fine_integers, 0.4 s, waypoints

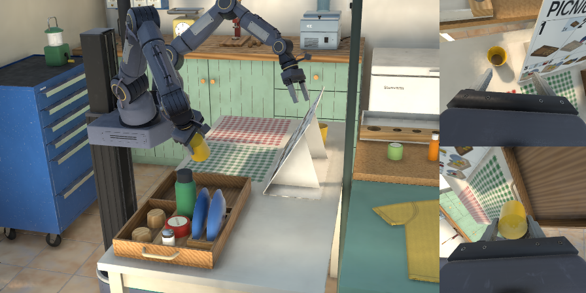R 380 -404 189, 4 59 -81, -32 -76 -57, 59. L 653 110 195, 40 -32 -86, -34 -92 18, 88. Base. Camera 929 -1923 844, -27 88 -38, 96 28 -4
38000,-40377,18906,-24759,4196,878,5936,65327,11034,19506,27694,-4212,6614,8809,0,0,0

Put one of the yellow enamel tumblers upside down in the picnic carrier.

34011,-54776,15974,-28549,6708,392,4947,73147,11860,11595,29181,-5181,7303,8809,-3,10,-1
